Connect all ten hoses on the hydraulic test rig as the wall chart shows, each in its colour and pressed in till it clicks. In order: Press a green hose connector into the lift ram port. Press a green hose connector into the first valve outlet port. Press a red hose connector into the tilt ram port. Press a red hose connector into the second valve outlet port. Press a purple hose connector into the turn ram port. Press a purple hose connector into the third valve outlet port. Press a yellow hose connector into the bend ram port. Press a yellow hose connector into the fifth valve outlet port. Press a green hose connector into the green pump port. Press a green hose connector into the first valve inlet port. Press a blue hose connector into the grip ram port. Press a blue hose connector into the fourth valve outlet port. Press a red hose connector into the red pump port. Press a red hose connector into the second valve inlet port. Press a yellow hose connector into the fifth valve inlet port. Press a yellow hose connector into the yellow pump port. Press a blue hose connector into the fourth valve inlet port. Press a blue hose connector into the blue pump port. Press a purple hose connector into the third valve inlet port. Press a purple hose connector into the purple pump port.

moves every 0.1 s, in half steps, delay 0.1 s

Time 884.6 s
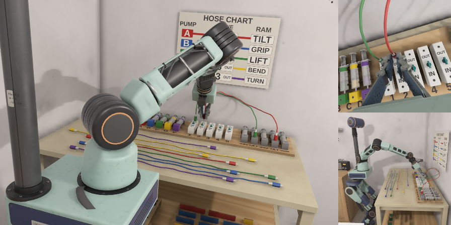C517 R546601566515581557596503471011e534512444

R499512499
R500510500e507510499
R501512499e511516498
R501512499e510514499
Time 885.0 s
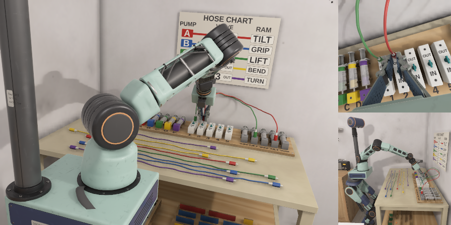C517 R546603566515581557596502471011e534513444

R499518499e507512499
R500520497e504510502
R500524497
R500526497
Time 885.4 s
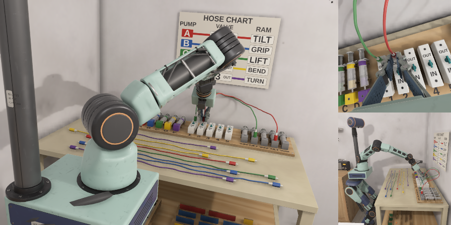C517 R546604566516580558596503471011e535515444

R499526499
hold
hold
R500508497499500501500
R500498500500500500500
